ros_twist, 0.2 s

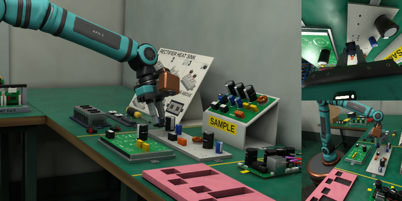R 656 -327 68, -2 -42 -91, 100 -3 -1, 25. Camera -610 -1416 442, 73 66 -18, 67 -74 4

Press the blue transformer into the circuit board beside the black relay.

twist: {linear: {x: -0.071, y: 0.020, z: 0.000}, angular: {x: 0.01, y: -0.03, z: 1.33}}
gripper: {position: 0.000}
